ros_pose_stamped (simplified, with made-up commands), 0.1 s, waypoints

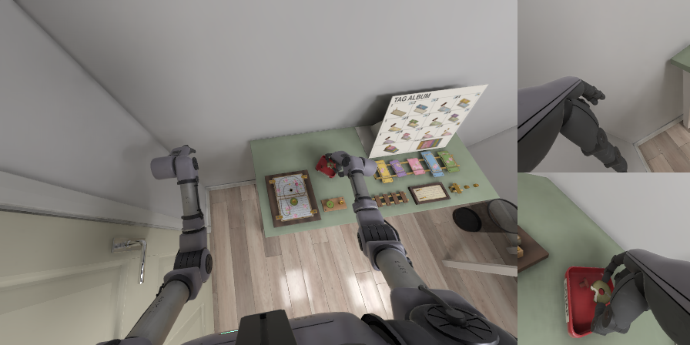R 528 -456 42, -1 1 -100, 98 18 0, 21, tips 15 22 108, 23 71 109, 5 44 69, -12 41 61, -27 38 55. L 580 240 196, 0 0 -100, -100 0 0, 96, tips 15 12 123, 26 -105 124, 5 -106 125, -16 -106 122, -40 -102 103. Base. Camera 215 -9 906, 36 -6 -93, -15 -99 0
right_pose: {position: {x: 0.5282, y: -0.4558, z: 0.0423}, orientation: {x: -0.640, y: -0.768, z: -0.001, w: 0.004}}
right_gripper: {position: 0.0210}
right_thumb: {thumb_x: 0.0153, thumb_y: 0.0216, thumb_z: 0.1085}
right_index: {index_x: 0.0231, index_y: 0.0710, index_z: 0.1095}
right_middle: {middle_x: 0.0050, middle_y: 0.0441, middle_z: 0.0686}
right_ring: {ring_x: -0.0115, ring_y: 0.0412, ring_z: 0.0610}
right_little: {little_x: -0.0273, little_y: 0.0384, little_z: 0.0553}
left_pose: {position: {x: 0.5803, y: 0.2400, z: 0.1957}, orientation: {x: -0.707, y: 0.707, z: 0.000, w: 0.000}}
left_gripper: {position: 0.0960}
left_thumb: {thumb_x: 0.0150, thumb_y: 0.0120, thumb_z: 0.1231}
left_index: {index_x: 0.0259, index_y: -0.1054, index_z: 0.1244}
left_middle: {middle_x: 0.0050, middle_y: -0.1062, middle_z: 0.1253}
left_ring: {ring_x: -0.0161, ring_y: -0.1063, ring_z: 0.1217}
left_little: {little_x: -0.0397, little_y: -0.1020, little_z: 0.1032}
base: {forward: 0.0000, left: 0.0000, turn_left: 0.000}

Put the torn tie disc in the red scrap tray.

right_pose: {position: {x: 0.5311, y: -0.4634, z: 0.0363}, orientation: {x: -0.641, y: -0.768, z: 0.002, w: 0.002}}
right_gripper: {position: 0.0177}
right_thumb: {thumb_x: 0.0162, thumb_y: 0.0237, thumb_z: 0.1075}
right_index: {index_x: 0.0232, index_y: 0.0689, index_z: 0.1090}
right_middle: {middle_x: 0.0050, middle_y: 0.0442, middle_z: 0.0686}
right_ring: {ring_x: -0.0114, ring_y: 0.0413, ring_z: 0.0610}
right_little: {little_x: -0.0270, little_y: 0.0382, little_z: 0.0557}
left_pose: {position: {x: 0.5801, y: 0.2402, z: 0.1956}, orientation: {x: -0.707, y: 0.707, z: 0.000, w: 0.000}}
base: {forward: 0.0000, left: 0.0002, turn_left: 0.000}
